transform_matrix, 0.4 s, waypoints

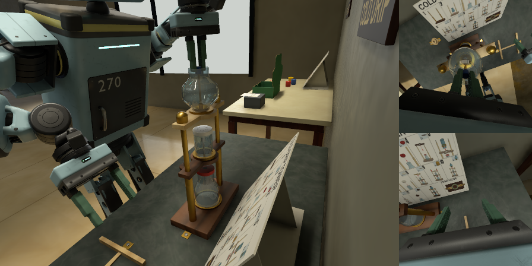R 416 -344 222, 64 0 -77, -1 -100 -1, 74. L 457 -46 456, 0 0 -100, -58 -82 0, 14. Base. Camera 760 -548 519, -49 78 -39, 86 50 -7
right matrix: 0.768 -0.010 0.641 0.416 -0.015 -1.000 0.002 -0.344 0.641 -0.011 -0.768 0.222; gripper: 0.074
left matrix: 0.818 -0.575 0.003 0.457 -0.575 -0.818 0.003 -0.046 0.001 -0.004 -1.000 0.456; gripper: 0.014
base: 0.000 0.000 0.000

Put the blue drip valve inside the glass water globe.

right matrix: 0.768 -0.010 0.641 0.416 -0.015 -1.000 0.002 -0.343 0.641 -0.011 -0.768 0.222
left matrix: 0.812 -0.583 0.000 0.456 -0.583 -0.812 0.002 -0.046 -0.001 -0.001 -1.000 0.450; gripper: 0.000
